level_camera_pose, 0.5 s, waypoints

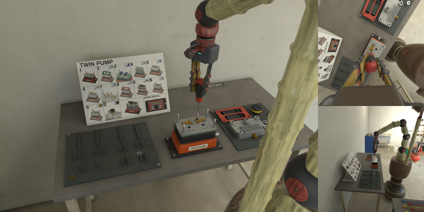R 157 499 810, 0 100 1, 71 1 -71, 31. Base. Camera 1582, 0 59 81, 100 0 0
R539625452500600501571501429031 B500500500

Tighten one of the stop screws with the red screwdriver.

R539625453500600501532501405022
